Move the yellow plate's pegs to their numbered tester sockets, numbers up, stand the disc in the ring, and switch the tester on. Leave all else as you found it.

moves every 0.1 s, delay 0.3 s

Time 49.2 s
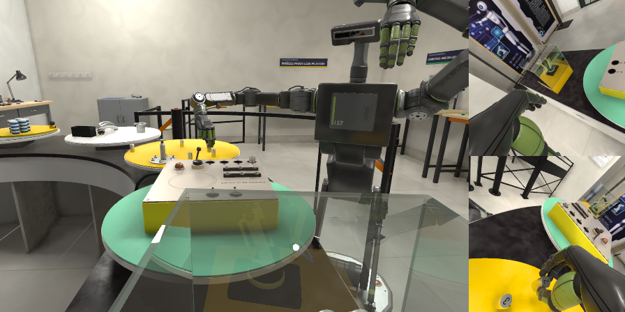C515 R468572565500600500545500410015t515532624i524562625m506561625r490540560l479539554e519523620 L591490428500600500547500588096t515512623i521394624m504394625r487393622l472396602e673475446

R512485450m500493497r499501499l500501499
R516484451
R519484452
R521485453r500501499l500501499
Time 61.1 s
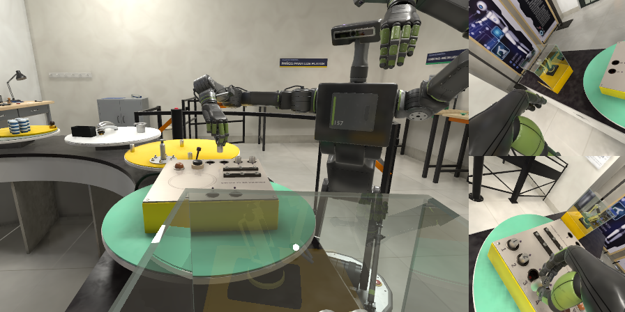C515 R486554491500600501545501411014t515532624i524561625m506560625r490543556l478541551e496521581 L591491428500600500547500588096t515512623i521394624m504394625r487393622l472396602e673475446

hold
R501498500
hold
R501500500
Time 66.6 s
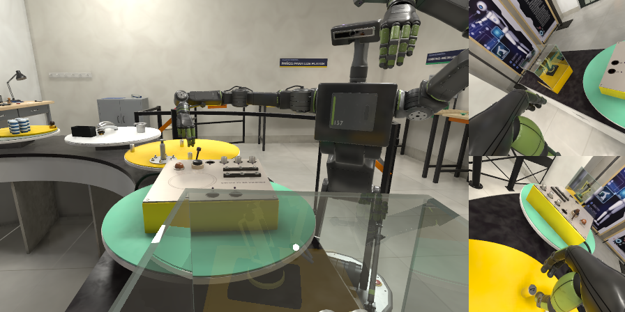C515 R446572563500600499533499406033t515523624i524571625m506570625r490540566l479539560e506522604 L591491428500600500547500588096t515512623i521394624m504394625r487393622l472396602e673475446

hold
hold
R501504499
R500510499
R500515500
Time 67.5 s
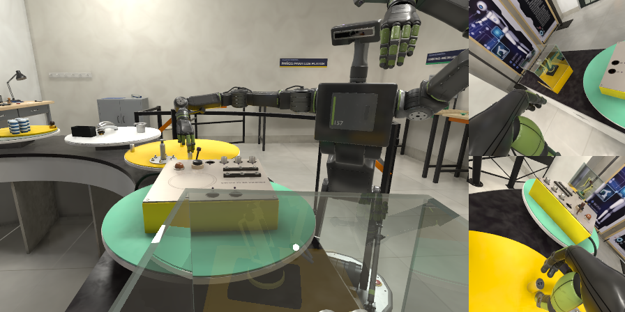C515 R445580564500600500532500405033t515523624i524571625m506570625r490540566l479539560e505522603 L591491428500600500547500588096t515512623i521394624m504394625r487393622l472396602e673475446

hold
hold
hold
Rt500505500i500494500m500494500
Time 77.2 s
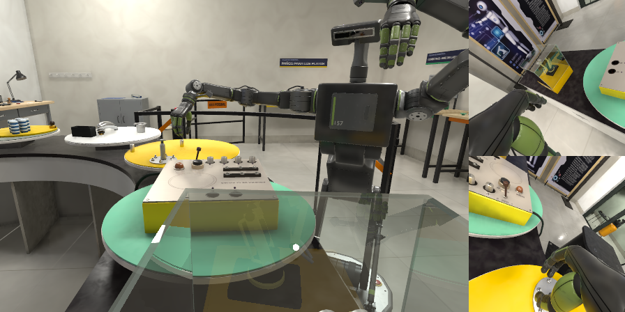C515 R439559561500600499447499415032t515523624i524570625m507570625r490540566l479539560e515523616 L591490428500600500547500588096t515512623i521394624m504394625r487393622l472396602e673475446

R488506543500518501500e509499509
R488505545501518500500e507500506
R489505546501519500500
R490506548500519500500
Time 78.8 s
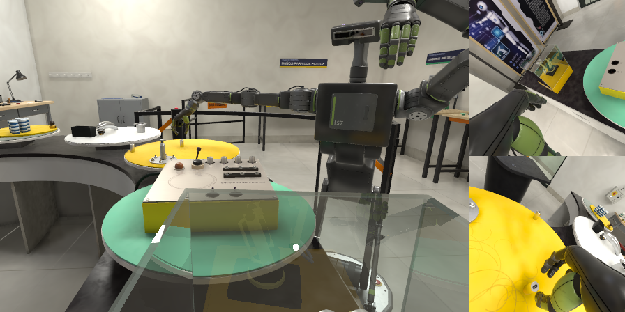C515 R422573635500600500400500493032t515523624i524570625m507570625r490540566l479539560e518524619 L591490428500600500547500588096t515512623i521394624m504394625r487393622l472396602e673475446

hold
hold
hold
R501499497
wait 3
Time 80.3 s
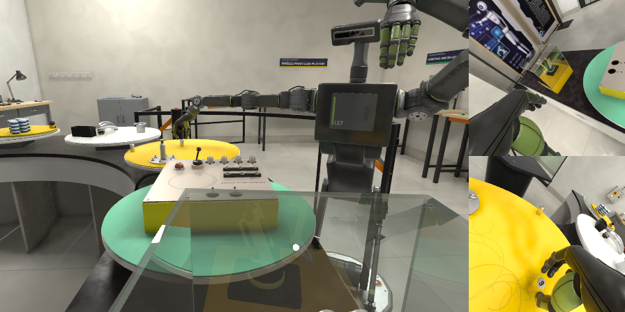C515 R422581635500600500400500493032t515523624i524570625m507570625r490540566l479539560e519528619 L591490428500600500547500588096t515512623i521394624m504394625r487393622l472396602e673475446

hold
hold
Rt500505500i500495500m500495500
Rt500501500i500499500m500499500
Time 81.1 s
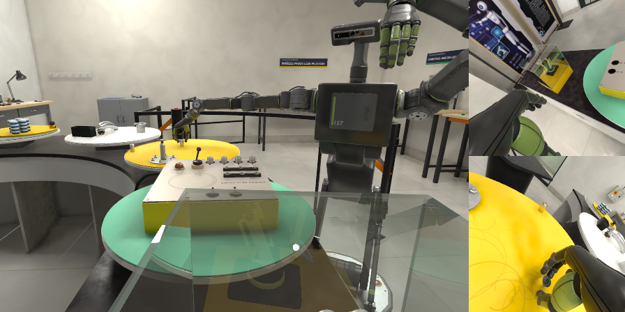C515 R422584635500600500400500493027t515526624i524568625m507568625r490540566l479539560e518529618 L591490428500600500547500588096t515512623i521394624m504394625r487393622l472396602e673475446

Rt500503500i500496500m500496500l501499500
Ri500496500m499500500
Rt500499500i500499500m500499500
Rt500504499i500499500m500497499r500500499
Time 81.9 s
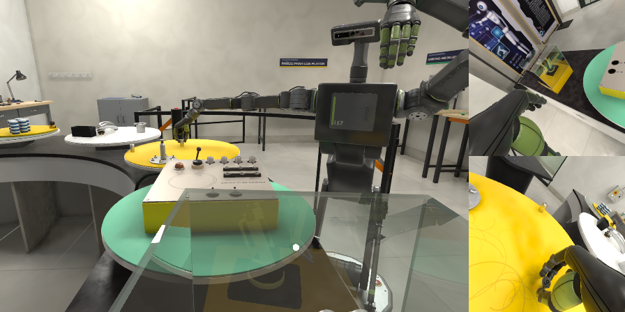C515 R422584635500600500400500493017t515530624i524562625m506562625r490540566l479539559e518529618 L591490428500600500547500588096t515512623i521394624m504394625r487393622l472396602e673475446

R501480498r500500497
R503471489r500500497l500500498
R506466477t501510497i500496498r500500497l500500498
R509471463500499500500t501511497i500495498m499493497l500500498
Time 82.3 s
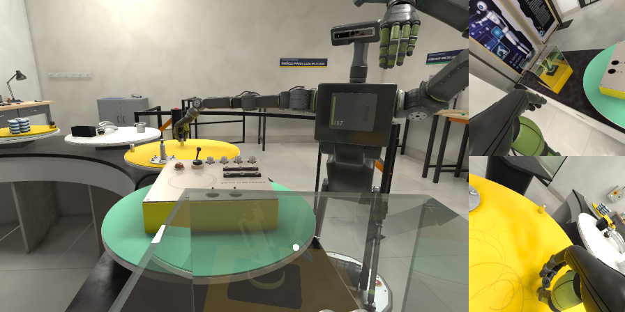C515 R422582635500600500400500493015t515531624i523561625m507562625r491540562l480539556e519529619 L591490428500600500547500588096t515512623i521394624m504394625r487393622l472396602e673475446

R511480451500498500500t501513496r500501497l500501498
R512486445500498500500i499495498m499492497
R512487445499498500500t501513496i499495498l500501499
R512487445499498500500r499501499l500501499
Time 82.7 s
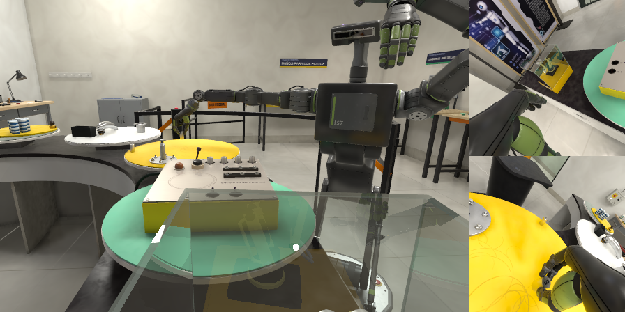C515 R424570623500600500400500492015t515531624i524560625m506562625r491540559l479539553e524522623 L592490428500600500547500588096t515512623i521394624m504394625r487393622l472396602e673475446

R512487445500497500500
R512487445500497500500
R513487446499497500500r500501499l500501499
R513487446499497500500
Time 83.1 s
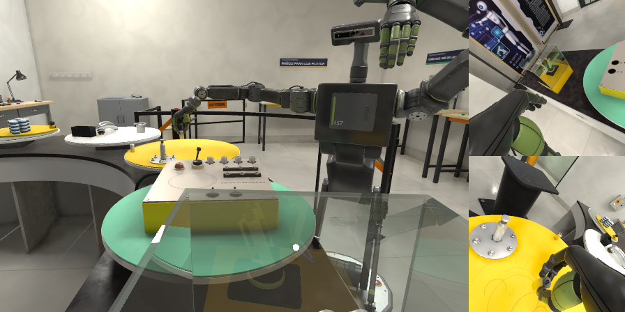C515 R429565600500600501401500489014t515532624i524560624m506562625r490541557l479540552e527517625 L591490428500600500547500588096t515512623i521394624m504394625r487393622l472396602e673475446

R513486446500497499500
R514486446500497499500
R514487446500497500500e482505485
R514487446500497500500
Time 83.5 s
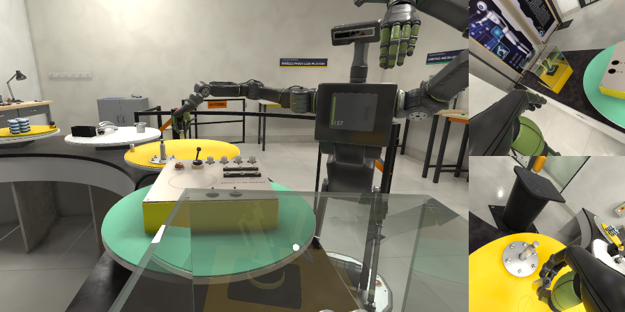C515 R434560577499600500401499484014t515532624i524560624m506562626r490542556l478541551e524514623 L591490428500600500547500588096t515512623i521394624m504394625r487393622l472396602e673475446

R514486446500497500500
R515487447500497500500
R515487447499497500500
R515486447500496500500
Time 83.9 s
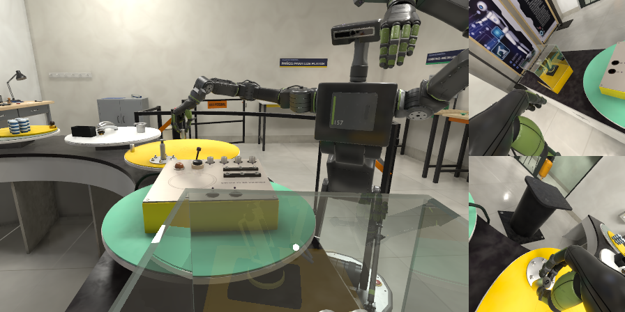C515 R440554553500600500402500480014t515532624i524560624m506562626r490542556l478542551e517515617 L591490428500600500547500588096t515512623i521394624m504394625r487393622l472396602e673475446

R516486448500496500500
R516487447500497500500
R516487447500497500500
R516487447500497500500
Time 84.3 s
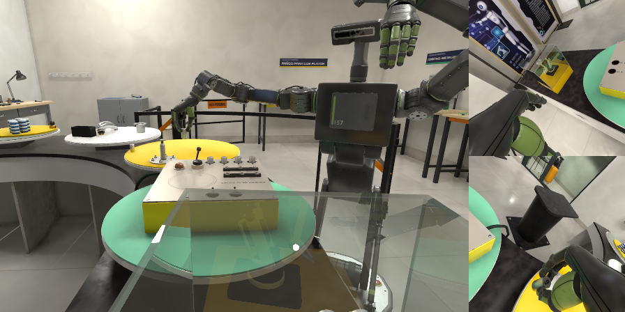C515 R446549530500600500403500475014t515532624i524560624m506562626r490542556l478542551e507518605 L591491428500600500547500588096t515512623i521394624m504394625r487393622l472396602e673475446

R516487448499497501500
R517490448499497501500
R518492448500496500500
R518494447500496500500t500513496m500491496r500501500
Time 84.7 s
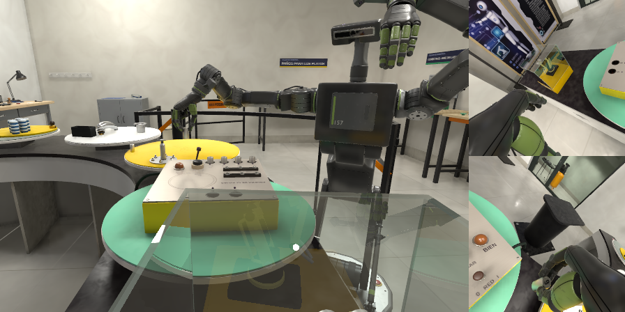C515 R453545507500600500404500471014t515532624i524560624m506562626r490542556l478542551e498522587 L591491428500600500547500588096t515512623i521394624m504394625r487393622l472396602e673475446

R518497447500497500500e497500451
R518500447500497500500e500497452
R519501447499497501500
R519504448499497501500
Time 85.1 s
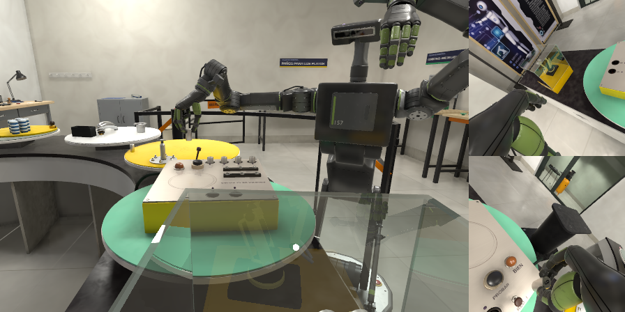C515 R460542484500600500406500466014t515532624i524560624m506562625r490542556l478542551e493524566 L591491428500600500547500588096t515512623i521394624m504394625r487393622l472396602e673475446

R520506448
R520508448500498500500
R520508448500497500500
R520508449499497501500
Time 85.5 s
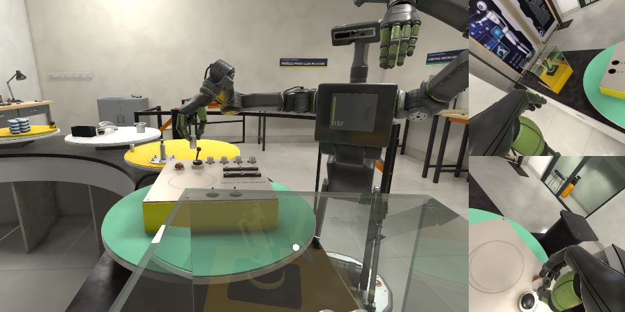C515 R467544461500600500407500462014t515532624i524560624m506561625r490543556l478542551e495524545 L591491428500600500547500588096t515512623i521394624m504394625r487393622l472396602e673475446

R521508449499497501500
R521508449
R520508449499498500500
R518509454499498500500
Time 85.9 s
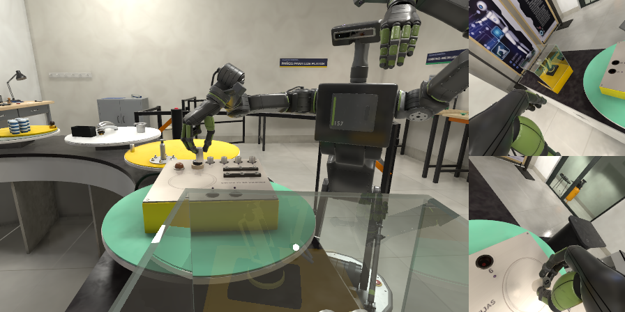C515 R476548439500600500409500459014t515532624i524560624m506561625r490543556l478542551e502524525 L591491428500600500547500588096t515512623i521394624m504394625r487393622l472396602e673475446

R515510462
R510512476499499501500
R505512490
R500508499
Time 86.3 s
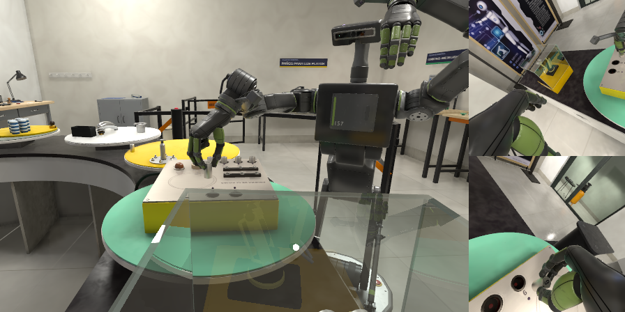C515 R484553418501600501410501456014t515532624i524560624m506561625r490543556l478542551e516522506 L591491428500600500547500588096t515512623i521394624m504394625r487393622l472396602e673475446

hold
hold
hold
hold
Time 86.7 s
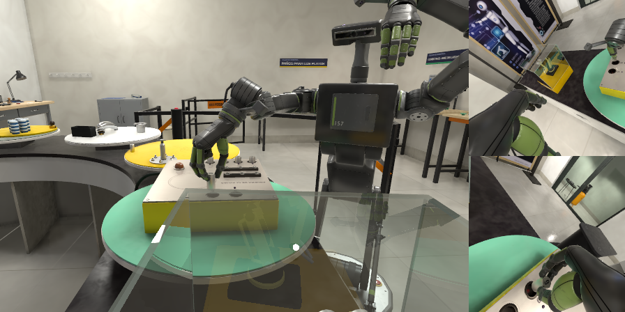C515 R485557413500600500410500456014t515532624i524560624m506561625r490543556l478542551e522523499 L591491428500600500547500588096t515512623i521394624m504394625r487393622l472396602e673475446

hold
R501498503
R501498504
R500499504
hold
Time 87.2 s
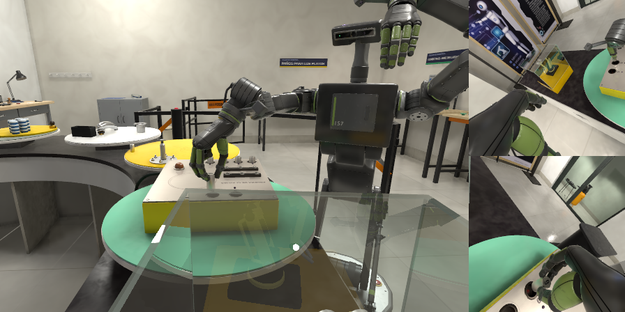C515 R485557413500600500410500455014t515532624i524560624m506561625r490543556l478542551e522523499 L591491428500600500547500588096t515512623i521394624m504394625r487393622l472396602e673475446

hold
R503499501
R505500501
R504501502
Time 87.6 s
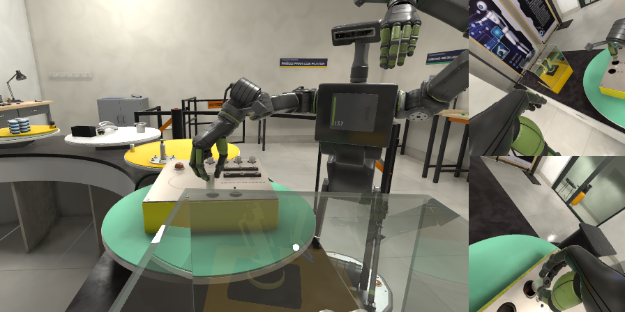C515 R485557414500600500410500456014t515532624i524560624m506561625r490543556l478542551e521523500 L591491428500600500547500588096t515512623i521394624m504394625r487393622l472396602e673475446

R502503502
R502506502e500501500
R501509501e501502500 Le499500499
R501511501e500504499
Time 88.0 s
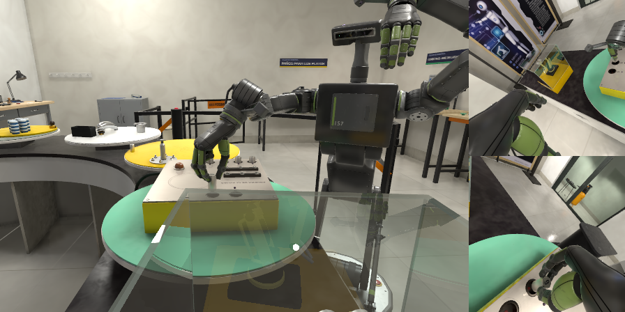C515 R486558414500600500410500456014t515532624i524560624m506561625r490543556l478542551e521524501 L591491428500600500547500588096t515512623i521394624m504394625r487393622l472396602e673475446

R501515503
R501510502
R501510502
R501505501
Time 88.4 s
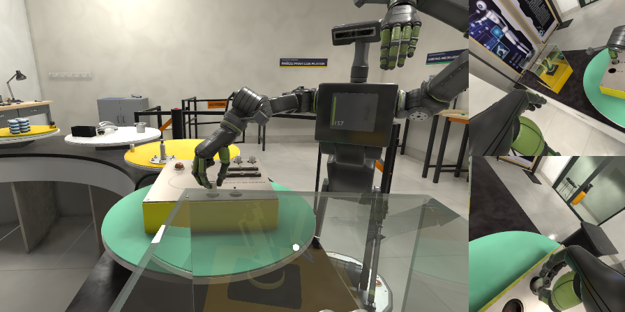C515 R486563414500600500410500456014t515532624i524560624m506561625r490543556l478542551e520526501 L591491427500600500547500588096t515512623i521394624m504394625r487393622l472396602e673475446

hold
hold
hold
Rt500507498i499498500m500495498
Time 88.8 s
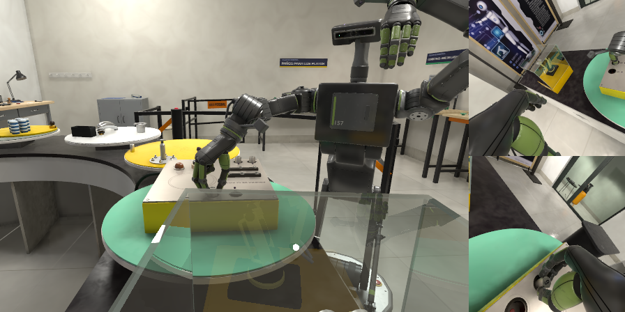C515 R486567414500600500410500456014t515532624i524560624m506561625r490543556l478542551e520528502 L591491428500600500547500588096t515512623i521394624m504394625r487393622l472396602e673475446

Rt500499500i500499500m500499500
Rt500498500i500502500m500502500
Rt500496500i500504500m500504500
Rt500494500i500509500m500509500r500499502l500499501
Rt500493500r500497503l500498505
Rt500496500r500498506l500499504
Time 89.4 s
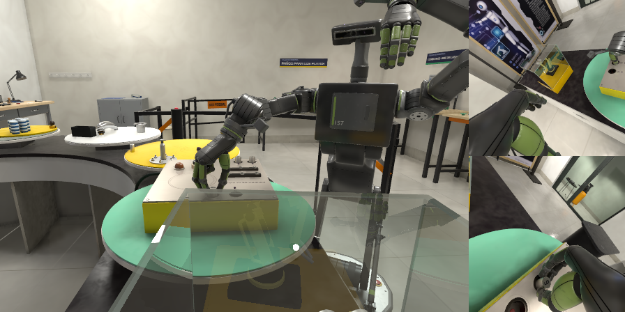C515 R486567414500600500410500456017t515530624i524560625m506562626r490543556l478542551e520528502 L591491428500600500547500588096t515512623i521394624m504394625r487393622l472396602e673475446

Rm500501499r500499504l500499503
Rr500500503l501499504
Ri500501501r500500502l501499504
R500495501r500500502l501500504
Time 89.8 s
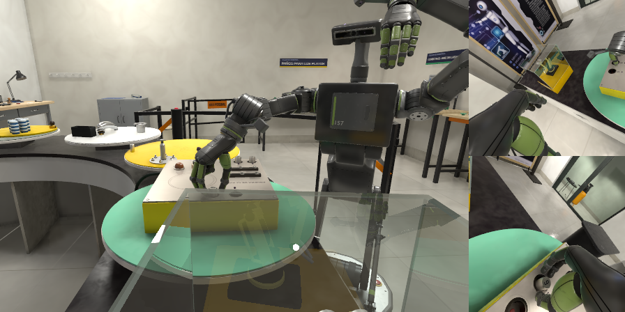C515 R486567414500600500410500456032t515523624i524569625m506571626r490540559l478540554e520528502 L591491428500600500547500588096t515512623i521394624m504394625r487393622l472396602e673475446

R500487501r500500502l500500502
R498481509r500500502
R492478522500501500500r500500502
R485480535500503500500
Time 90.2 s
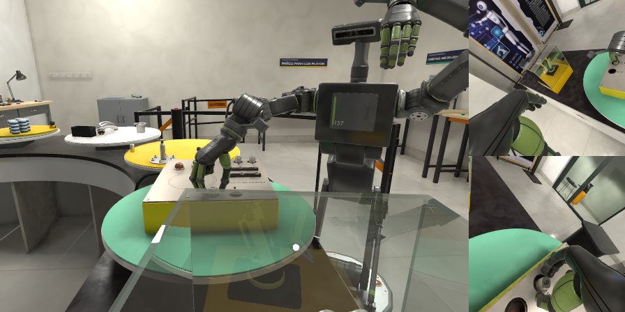C515 R486567414500600500410500456032t515523624i524570626m506570625r490540563l479539558e520528502 L591491428500600500547500588096t515512623i521394624m504394625r487393622l472396602e673475446

R481485544500503500500
R479490549501503500500
R478491550501503500500e474502542
R479490550500504499500e477500542
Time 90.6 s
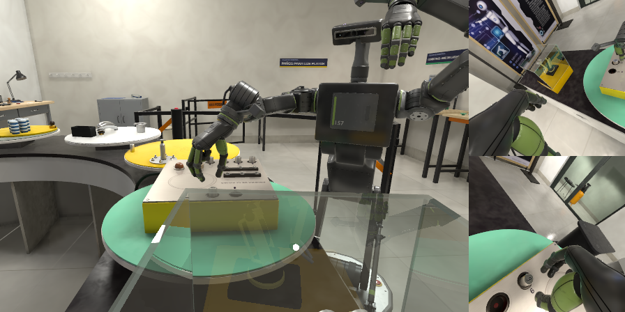C515 R483558421500600500410500457032t515523624i524570626m506570625r490540565l478539559e513526509 L592491427500600500547500588096t515512623i521394624m504394625r487393622l472396602e673475446

R479490550500504499500e480497542
R479491549501504499500e485500540
R479490549501504500500e488500538
R479490549501505500500e490498539
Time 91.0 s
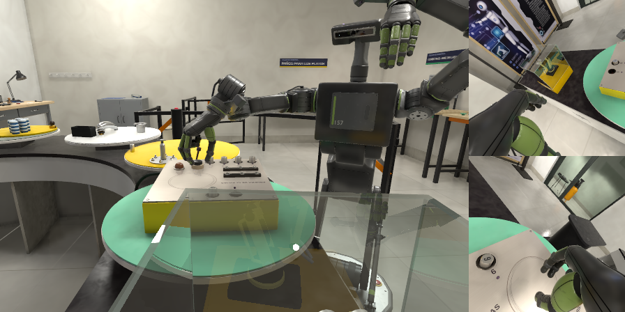C515 R473554442499600499408499462032t515523624i524570626m506570625r490540566l478539559e501527527 L591491428500600500547500588096t515512623i521394624m504394625r487393622l472396602e673475446

R479490549500505500500e492497541
R479491549500505500500
R479493549500505500500
R480497549501505500500
